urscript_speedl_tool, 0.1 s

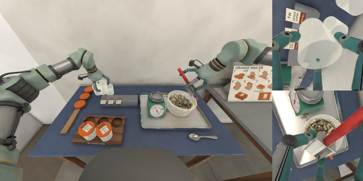R 299 320 427, -37 89 27, 68 7 73, 88, tips 0 -11 147, 67 40 145, -53 42 145. L -253 400 532, 5 96 28, -77 -14 63, 72, tips 0 43 146, 39 -22 147, -38 -21 146. Base. Head 0 40. Camera 1368, 0 65 76, 100 0 0

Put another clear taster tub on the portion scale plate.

speedl(in_tool([0.000, 0.000, 0.000, 0.00, 0.00, 0.00]), a=5) # right
rq_move(123) # right
set_thumb([0.000, 0.000, 0.000]) # right
set_index([0.000, 0.000, 0.000]) # right
set_middle([0.000, 0.000, 0.000]) # right
speedl(in_tool([-0.141, -0.218, -0.047, 0.00, 0.00, 0.00]), a=5) # left
rq_move(153) # left
set_thumb([0.000, 0.000, 0.000]) # left
set_index([0.000, 0.000, 0.000]) # left
set_middle([0.000, 0.000, 0.000]) # left
set_base([0.000, 0.000, 0.00])
set_head([0.00, 0.00])
